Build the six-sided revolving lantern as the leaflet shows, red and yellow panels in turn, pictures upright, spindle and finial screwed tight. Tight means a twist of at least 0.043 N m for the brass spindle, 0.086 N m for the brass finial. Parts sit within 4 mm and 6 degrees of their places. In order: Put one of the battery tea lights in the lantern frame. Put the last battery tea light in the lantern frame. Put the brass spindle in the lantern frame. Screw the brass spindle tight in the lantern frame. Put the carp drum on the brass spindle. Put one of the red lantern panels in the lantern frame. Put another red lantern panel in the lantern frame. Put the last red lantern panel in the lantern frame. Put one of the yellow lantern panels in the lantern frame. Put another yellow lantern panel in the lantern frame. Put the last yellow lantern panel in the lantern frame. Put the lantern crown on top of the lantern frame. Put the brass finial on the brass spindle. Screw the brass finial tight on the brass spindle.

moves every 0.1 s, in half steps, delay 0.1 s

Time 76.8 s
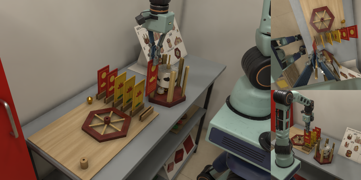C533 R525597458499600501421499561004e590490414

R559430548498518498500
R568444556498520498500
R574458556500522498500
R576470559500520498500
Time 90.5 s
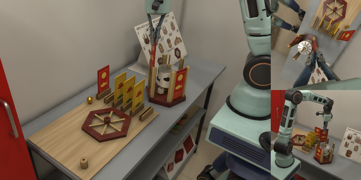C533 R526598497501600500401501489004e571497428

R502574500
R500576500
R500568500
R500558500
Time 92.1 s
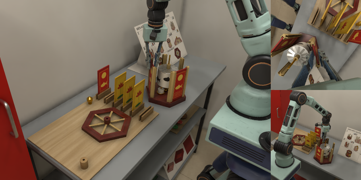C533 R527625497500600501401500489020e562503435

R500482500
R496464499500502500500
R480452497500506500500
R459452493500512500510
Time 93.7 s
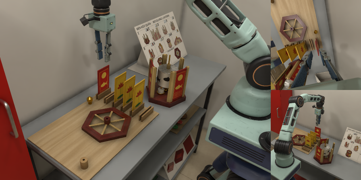C533 R471613489501600500418500557030e536523432

R500512502500500502500
hold
hold
hold
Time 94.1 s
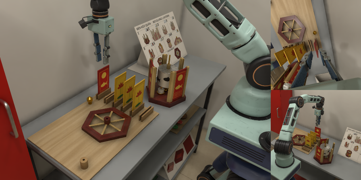C533 R470615489500600500419500558030e534524432

R499518504
R498536510
R498552512500502500500
R499556508
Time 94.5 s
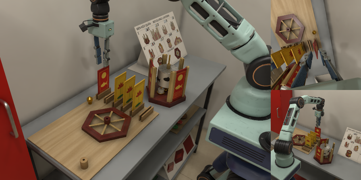C533 R470621490500600500419500558030e533526433

R500546502
R498530500
R500514500
hold
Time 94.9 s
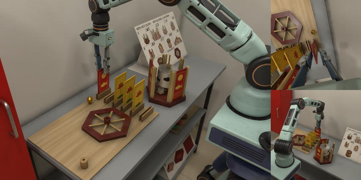C533 R470629491500600500419500559030e531529434

hold
R500500500500500500470
hold
hold
hold
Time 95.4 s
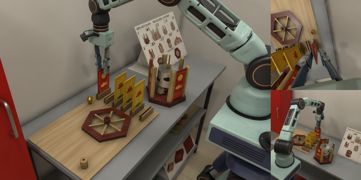C533 R470630491500600500419500559023e531530434

hold
hold
hold
hold
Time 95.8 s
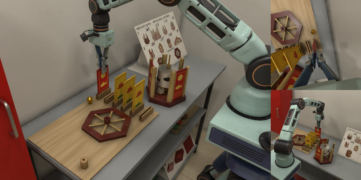C533 R470630491500600500419500559004e531530434

R500480500
R500458500
R502432500
R504416501
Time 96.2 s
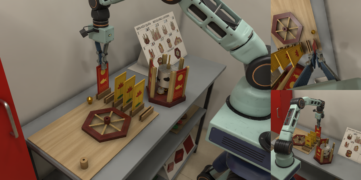C533 R470624491500600500419500559004e532528434

R514404504e520470491
R525400508500494500500
R541406511500480500500
R560416518498464498500
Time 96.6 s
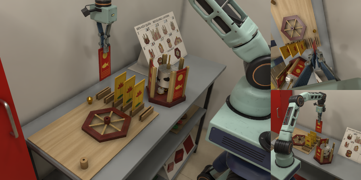C533 R474602492499600501417499555004e537521432

R573428524498450498500
R585442528498442500500
R595460527500436500500
R598470530500432500500
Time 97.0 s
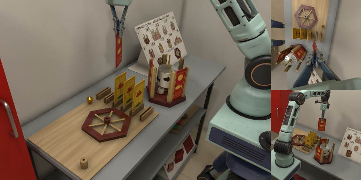C533 R491588498499600500402499520004e549510433

R600476530500426498500
R600480530498424498500
R600480530498424498500
R600480532500426500500
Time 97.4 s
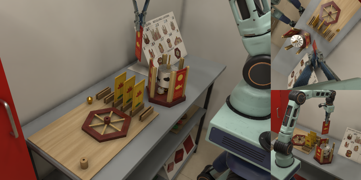C533 R513583504499600500406499465004e564501434

R602482533500430500500
R598484530500434500500
R600488530500438498500
R598492530500446498500
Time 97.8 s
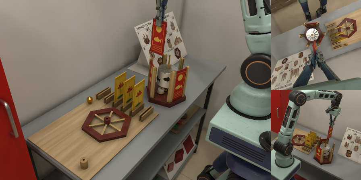C533 R538579512499600500441499419004e578496434

R585504528500460500500
R569514523500474500500
R542522513500488498500
R521522505500496498500
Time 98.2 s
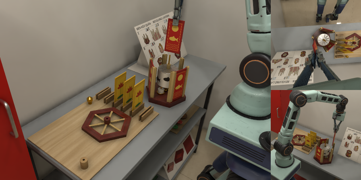C533 R553580517499600499459499409004e582495435

R506514501
hold
hold
hold
R498506500502500498500
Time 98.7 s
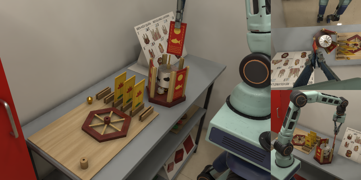C533 R554583517500600499460499408004e583495436

R498510500
R498510500
R500508502
R500508500
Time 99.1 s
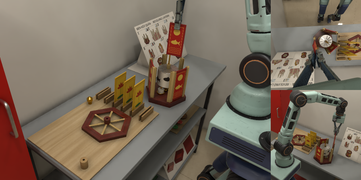C533 R554585517501600500460501408004e582495436

R500508500
R500508500
R500508500
hold
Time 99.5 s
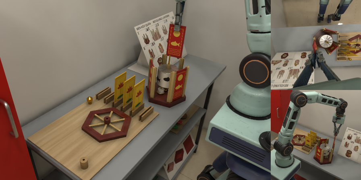C533 R554586517501600500460501408004e582496436

hold
R500504500
R500516500
R500534500
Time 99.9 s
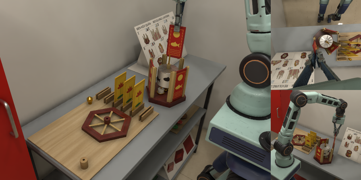C533 R554587517501600501460501408004e582496436

R500554500
R500566500
R500574500
R500576500
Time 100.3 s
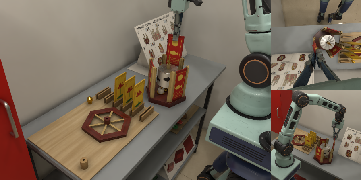C533 R554600517501600500460500408004e580497439

R502576500
R502574500e476518521
R500568500
R500558500
